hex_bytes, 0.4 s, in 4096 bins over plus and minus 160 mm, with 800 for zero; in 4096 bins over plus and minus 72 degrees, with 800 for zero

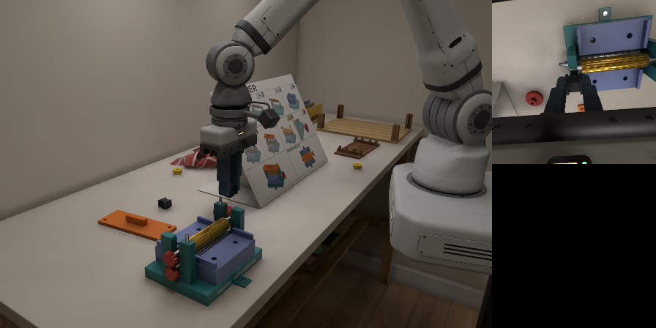R -25 300 703, 0 100 -1, -57 0 -82, 21. Base. Camera 437, 1 34 94, 100 -2 0

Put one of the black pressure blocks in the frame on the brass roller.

8048028748098027E2FFC800800800
